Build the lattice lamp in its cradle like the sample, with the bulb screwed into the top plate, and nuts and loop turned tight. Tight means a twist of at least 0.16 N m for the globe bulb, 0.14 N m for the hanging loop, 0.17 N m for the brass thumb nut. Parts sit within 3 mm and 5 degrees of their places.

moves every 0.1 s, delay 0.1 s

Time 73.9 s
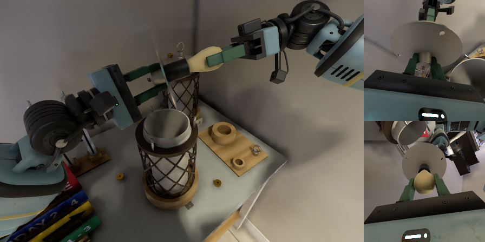C540 R516535347405526481509467406047e618541302 L493541344576491564529593479033e409595266 E488541

R500500500543487510500
R500500500551486511500e498509502
R500500500551486511500
R500499499551486511500
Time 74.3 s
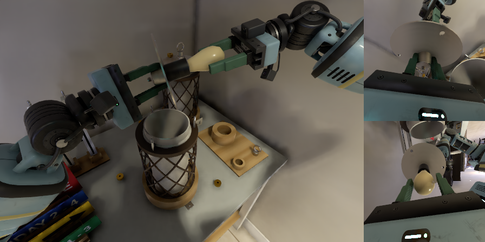C540 R516535347405526481524519405059e617544303 L493541344576490565529593479033e409595266 E488541

R499499500552486511500
R500500500552486511500
R500500500552486511500
R500500500551486511500
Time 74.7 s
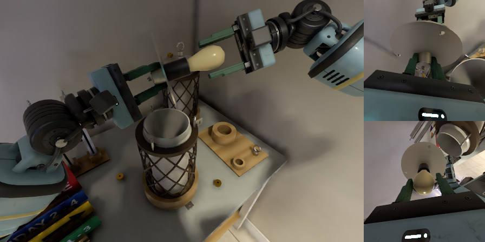C540 R516535347405526481532583454059e616549304 L493540344576490565529593479033e409595266 E488541

R500500500551486511500
R500500500551486511500e495509502
R500500500551486511500
R500500500551486511500
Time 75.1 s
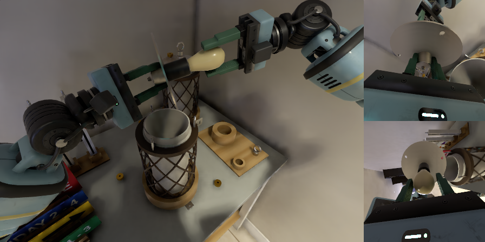C540 R516535347405526481519593533059e613555305 L493541344576490565529593479033e409595266 E488541

R500500500551486511500
R500499500551486511500
R500500499551486511500
R499500499551486511500
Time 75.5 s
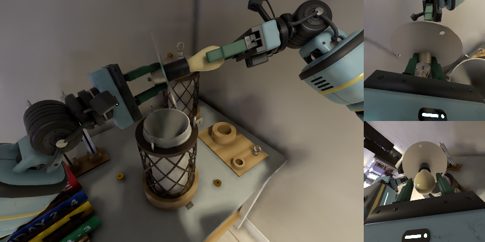C540 R516535347405526481491534594059e609562306 L493541344576490565529593479033e409595266 E488541

R500500500551486511500
R500500500551485511500
R500500500551486511500e491508502
R500500500552486511500
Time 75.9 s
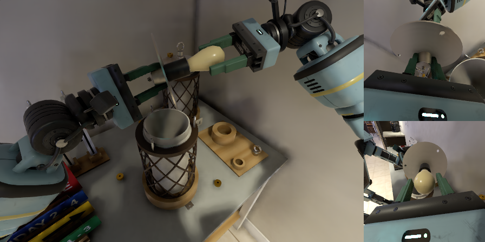C540 R516535347405525481473465590059e606566307 L493541344576490565529593479033e409595266 E488541

R500499499552486511500
R500501500551486510500
R500500500551486510500
R500500500551486511500
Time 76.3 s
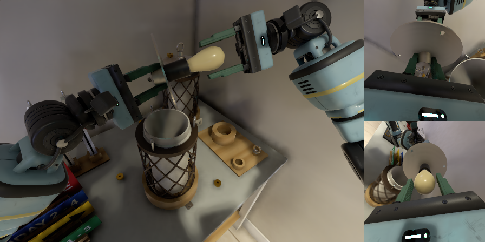C540 R516535347405526481470407521059e600571308 L493541344576490565529593479033e409595266 E488541

R500500500550486511500
R499499500541489508500
R499500500526493505484
R500500499494501499500
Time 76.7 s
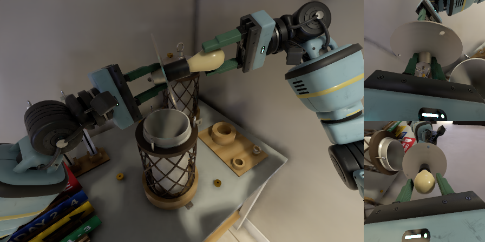C540 R516535348405526481484410459059e597573308 L493541344576490565529593479033e409595266 E488541

R500500500463510492500
R500499500450514489500
R500500499448515489500
R500501499449514489494
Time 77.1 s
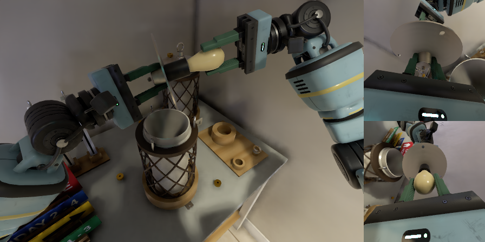C540 R516535347405526481474403497047e599571308 L493541344576490565530593479033e409595266 E488541

R500501500449514489500
R500501500448514488500e513487498
R500500499448514488500
R500500499448514488500
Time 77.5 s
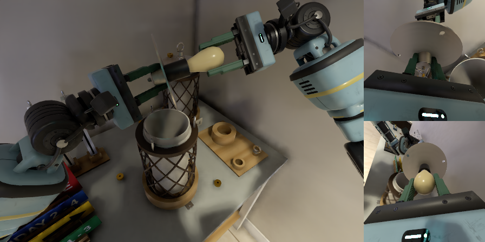C540 R516535347405525481469436571047e604567307 L493541344576491565529593479033e409595266 E488541

R500501499448513489500
R500501499449513489500
R500501499448513489500
R500500499448513489500
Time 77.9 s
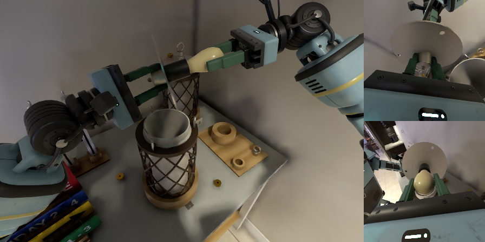C540 R516535347405525482484511598047e609563306 L493541344576491564529593479033e409595266 E488541

R500500499448514489500
R500500500448514489500
R500500500448514489500
R500500500448514489500
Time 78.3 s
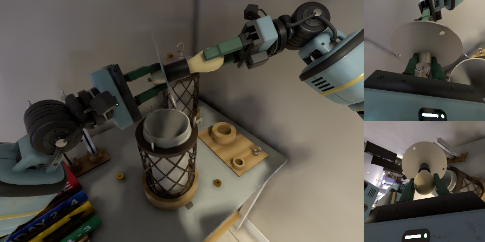C540 R516535347405525481509578561047e612558305 L493541344576491564529593479033e408595266 E488541

R500500499449514488500e508484498
R500501499449514488500
R500501500448514488500
R500500500449514488500
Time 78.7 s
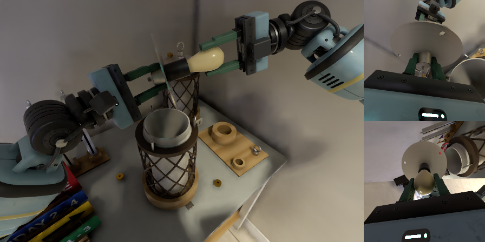C540 R516535347405525481528595484047e615552304 L493541344576490564529593479033e409595266 E488541

R500501500449514488500
R500501499448513488500
R500501499450513488500
R500501499458511490500
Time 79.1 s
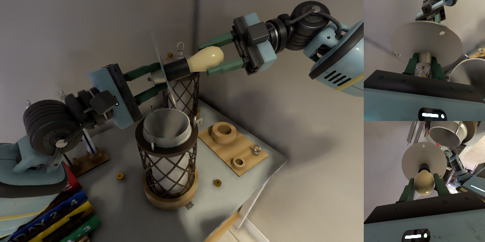C540 R515535347405525482529550418047e617547303 L493541344576491565529593479033e409595266 E488541

R500500499469508494500
R500500500483504497500
hold
R499500499
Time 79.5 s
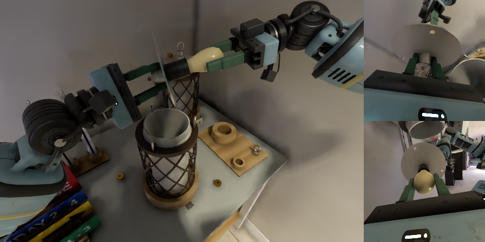C540 R516535347405526482520505402047e618544303 L493541344576491564529593478033e409595266 E488541

hold
R500500499498500499500
R500500499490502498500
R500500499481504496500
R500500499476506495500e501491499
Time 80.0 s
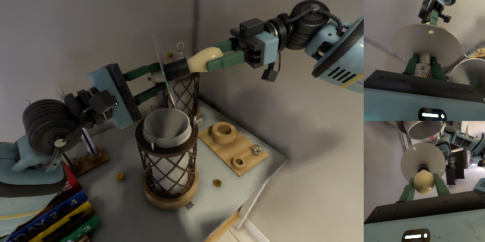C540 R516535347405526482519499402047e618543303 L493541344576491564529593478033e409595266 E488541

R499500499476507495500
R500500499484504497500
hold
hold
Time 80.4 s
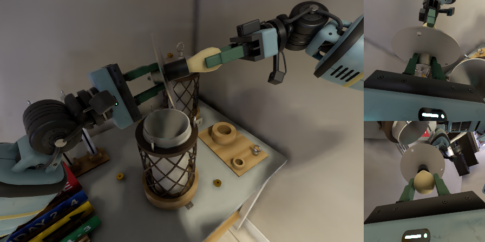C540 R515535347405526482510468406047e618541302 L493541344576491564529593479033e409595266 E488541

hold
R499499499516495503511
R499500499532491507500
R500500500539489508500
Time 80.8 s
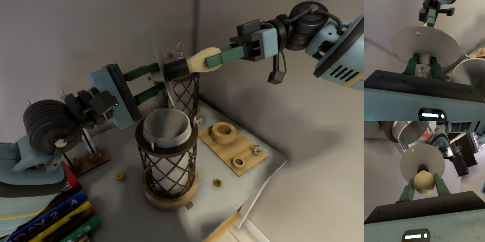C540 R515535347405526481513477404053e618541303 L493541344576490565529593480033e409595266 E488541

R501500500538489508500
R500499500533491507500
R500500500524494505483
R500500500499500500500
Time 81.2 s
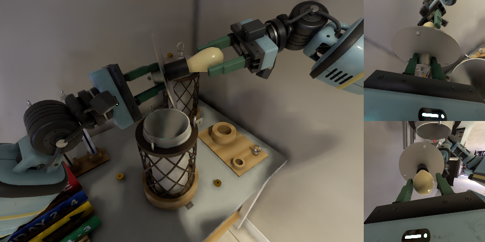C540 R515535347405526481527533409058e617545303 L493541344576490565529593479033e409595266 E488541

R500500500474507495500
R500499500463510492500
R500500500462510492500
R500500500466509493500
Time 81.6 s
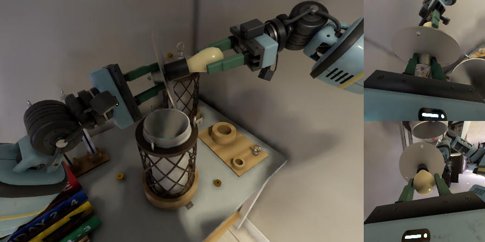C540 R515535347405526481522508403047e617544303 L493541344576491564529593479033e409595266 E488541

R500500499472508494500
R500500499484504496491
hold
hold
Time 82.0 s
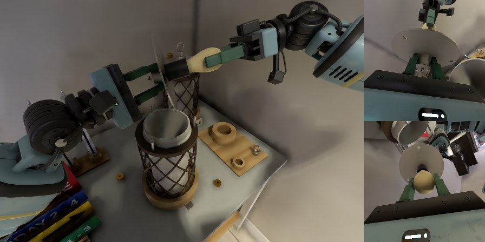C540 R515535347405526481510469406047e618542303 L493541344576491564529593479033e409595266 E488541

R500500499499500500500
hold
R500500499 L500499500501499500510
L500499500501499500505
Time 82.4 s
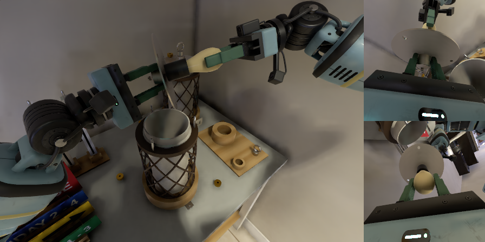C540 R515535347405526481510468406046e618542303 L493541344576491564529593478033e409595266 E488541

hold
R500499500500500500500 L500499500501500499500
hold
L500501502501502500500
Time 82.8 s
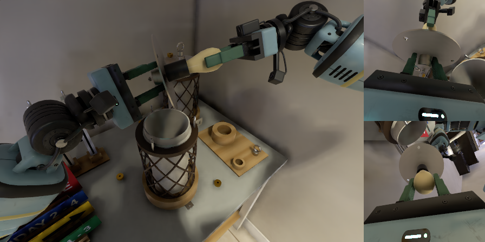C540 R515535347405526481510467406046e618541303 L493541344576490565530593479038e409595266 E488541

L500502504500505500500
L499503505500506500500
L499502505500505500500
Le493492502
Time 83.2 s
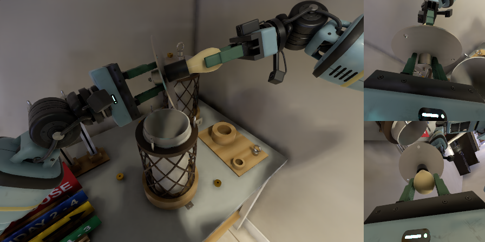C540 R515535347405526482509468406046e618541303 L493542345580490559528593478038e406592266 E488541

L500500501
R501500499
L500500500500500500462
hold
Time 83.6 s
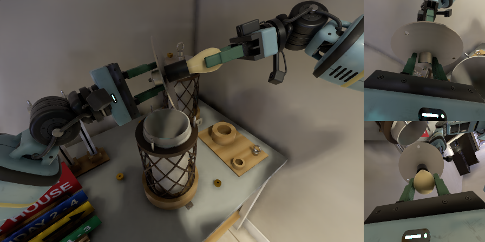C540 R515535347405526482509468406046e618541302 L493542346581490558528593477033e404590267 E488541

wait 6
L499499500
hold
hold
R500500500500499500522
hold
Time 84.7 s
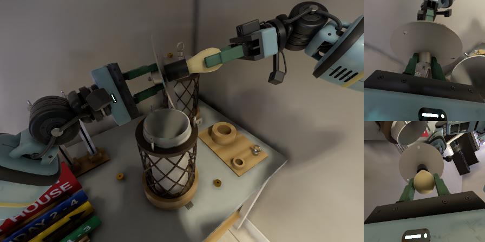C540 R515535347405526481510467406046e618542302 L493542346581491558527593477033e404590267 E488541

hold
hold
hold
hold
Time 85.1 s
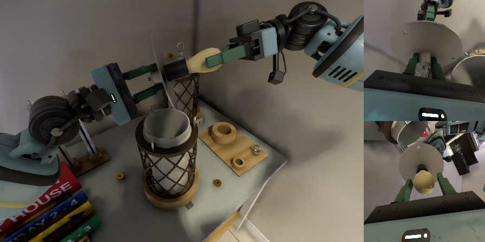C540 R515535347405526481510467406068e618542303 L492542346581491558527593477033e404590267 E488541

R504499500 L501498499501500501500
R510497501 L501496499502500503500
R519494504 L502495498503500506500
R528492506e510494492 L502496497505500511500
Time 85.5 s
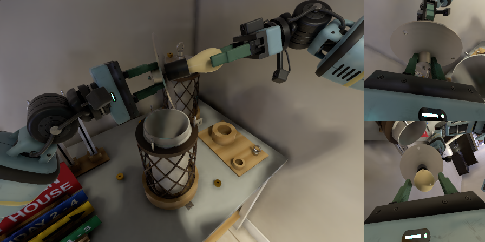C540 R520534348405526481510467406068e619541301 L493541346581494558522595479033e403588268 E488541

R529493506501500499500 L502496497507500514500
R523495505503500499500 L501496498508501515500
R516498505506500498500 L501496498508501516500
R513501506511500497500 L501496498509502517500
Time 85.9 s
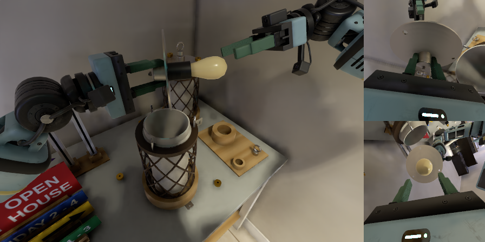C540 R530531350406528482510472405068e623539298 L493539344582506557499600490033e400579271 E488541

R511502506515500496500 L502496497509503517500
R510504506517499495500 L501497498508503516500
R508505507517498494500 L501497498508503516500
R507507508517498493500 L501496498508504516500
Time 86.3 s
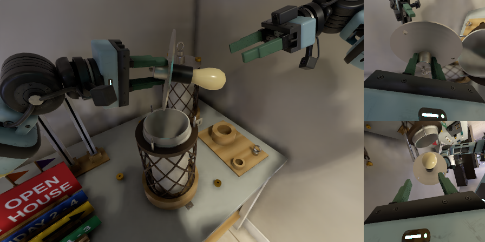C540 R535533353409539489510495401068e624538297 L494538343581521555473596504033e398569275 E488541

R506508508517497493500 L501496498508505516500
R506508508517496493500 L500497498508505515500
R505509509517496492500 L500497497508506515500
R504510509517496492500 L501496497507506516500
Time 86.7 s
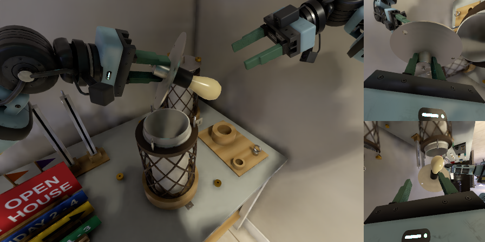C540 R538537357414551496516519403068e623536298 L494537342578534552451585518033e398560278 E488541

R504511509516495492500 L501496498507506516500
R504511510516495491500 L501497498507507515500
R503511511515495491500 L500497497507508515500
R502510510515494491500 L500497497507509515500
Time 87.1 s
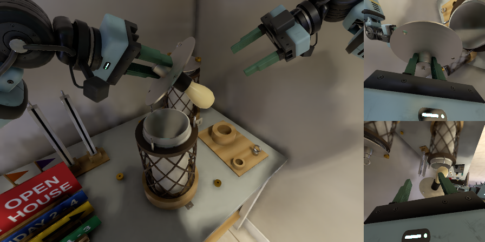C540 R539541361421561503526537411068e622536299 L494536342574546549436571530033e399554280 E488541

R501511510515493491500 L500497498507509515500
R501511510515493490500 L500497498507509514500
R501512511514493490500 L500497497506510514500
R501512511514492490500 L500498497506511514500
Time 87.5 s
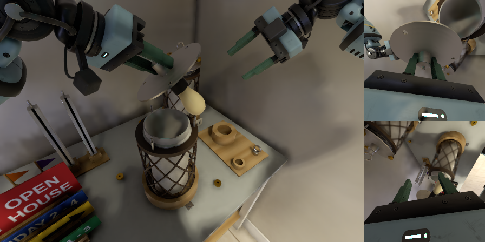C540 R540546365430571510541551424068e620535301 L495535340569558544428551547033e401546282 E488541

R500512511513491490500 L499497498506511514500
R500512512513491490500 L500497498505511514500
R499512512513491490500 L500497497505511514500
R500512512513491489500 L500498497505512513500
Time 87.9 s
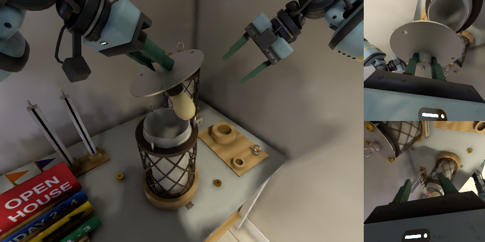C540 R540551371440578516559557442068e616534303 L495534339562569538428530563033e405539284 E488541

R499512512512491489500e492495505 L499498497504513513500
R498512513512491489500 L499498497504513513500
R498512513512490489500 L500499497504513512500
R498512513511490489500 L500500498503513512500
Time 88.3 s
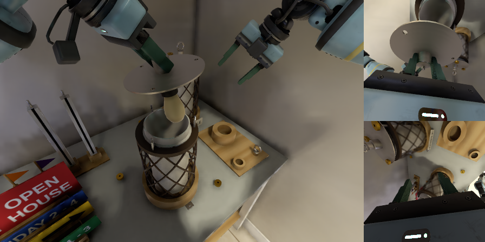C540 R539557377452585524577553465068e612533306 L494533338552580530440510579033e411531286 E488541

R498513514510490489500 L499501498503513511500
R498512514510490489500 L499502498502511509500
R498512514510490488500 L499505499501507506500
R497512515510490488500 L500507499501504503500
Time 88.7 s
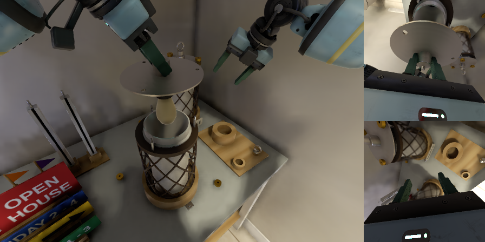C540 R538562382462588529588544483068e608533308 L494534337546586525452500588033e414528287 E488541

R497512516510490488500 L500516499
R497513516510489488500 L499529499
R496513517510489488500 L499539500
R497513518509490487500 L500544500
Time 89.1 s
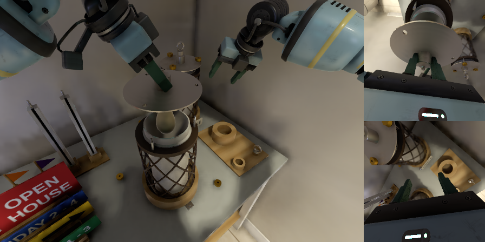C540 R537568390473589537596527504068e602533311 L494544337545586524454499589033e413533287 E488541

R497512518509490487500 L500539499
R497513519508490487500 L500526499
R498513519507490487500 L500513499
R499513518506491489500
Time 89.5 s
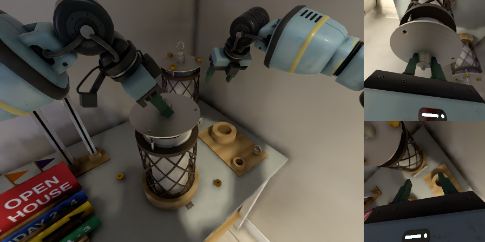C540 R536573398485588545598506521068e595534314 L494559337545586524454499589033e410542286 E488541

R500512516505494492500
R500511514503497495500
R500507510502499497500
hold
